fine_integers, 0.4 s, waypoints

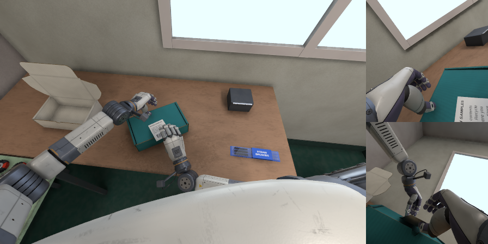R 456 -14 124, 92 20 -34, 34 3 94, 33, tips 15 19 124, 21 66 125, 4 67 125, -13 68 122, -28 71 110. L 618 12 108, 20 -30 -93, -77 53 -34, 36, tips 12 -15 126, 21 -65 125, 4 -66 125, -12 -66 121, -27 -68 109. Base. Head -14 57. Camera 118 -17 717, 52 -13 -84, -24 -97 0
45638,-1399,12400,13636,16187,11733,3272,1464,1879,12419,2080,6630,12523,402,6671,12515,-1271,6765,12175,-2763,7064,10953,61795,1219,10826,-13831,27114,-5715,3578,1242,-1469,12586,2100,-6521,12519,374,-6573,12496,-1208,-6624,12139,-2706,-6820,10911,0,0,0,-2475,9989

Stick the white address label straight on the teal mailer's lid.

45526,-1467,12395,13684,16098,11676,2567,1455,1948,12407,2080,5890,12526,404,5855,12517,-1271,5899,12176,-2771,6164,10955,61231,2064,11894,-11995,28283,-5892,2236,1466,-2748,12468,2100,-6511,12545,374,-6484,12492,-1210,-6619,12142,-2712,-6802,10909,-48,22,-5,-2467,9986
